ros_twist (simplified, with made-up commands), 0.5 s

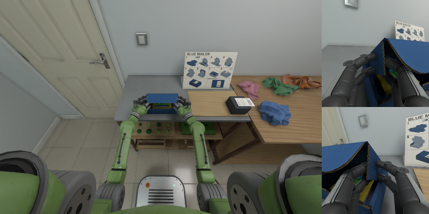R 621 -107 962, 92 38 -4, 37 -92 -10, 1, tips 18 -9 147, 18 8 145, -18 10 145, -18 -7 146. L 619 102 966, 93 -35 -9, -34 -93 13, 0, tips 18 8 147, 18 -6 145, -18 -7 146, -18 7 147. Base. Camera 107 1 1534, 61 1 -79, 1 -100 0

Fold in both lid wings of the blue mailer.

right_twist: {linear: {x: -0.065, y: -0.016, z: 0.000}, angular: {x: -0.05, y: -0.06, z: 0.53}}
right_gripper: {position: 0.039}
right_thumb: {thumb_x: 0.000, thumb_y: -0.047, thumb_z: -0.002}
right_index: {index_x: 0.000, index_y: 0.041, index_z: 0.004}
right_middle: {middle_x: 0.000, middle_y: 0.040, middle_z: 0.002}
right_ring: {ring_x: 0.000, ring_y: -0.047, ring_z: 0.002}
left_twist: {linear: {x: 0.000, y: 0.000, z: 0.000}, angular: {x: 0.00, y: 0.00, z: 0.00}}
left_gripper: {position: 0.000}
left_thumb: {thumb_x: 0.000, thumb_y: 0.000, thumb_z: 0.000}
left_index: {index_x: 0.000, index_y: 0.000, index_z: 0.000}
left_middle: {middle_x: 0.000, middle_y: 0.000, middle_z: 0.000}
left_ring: {ring_x: 0.000, ring_y: 0.000, ring_z: 0.000}
cmd_vel: {linear: {x: 0.000, y: 0.000}, angular: {z: 0.000}}
